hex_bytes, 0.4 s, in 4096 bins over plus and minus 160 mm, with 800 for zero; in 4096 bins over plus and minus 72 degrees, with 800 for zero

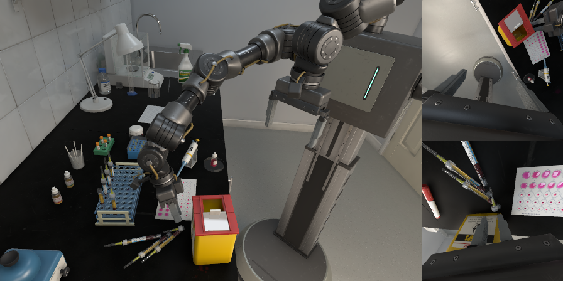R -47 628 527, 34 92 -17, -13 23 96, 22. L 221 316 541, 0 100 0, -71 0 70, 110. Camera 705, 5 55 83, 100 -9 0

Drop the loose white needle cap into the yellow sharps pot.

86383F9F580B810851C37800800800800800800000
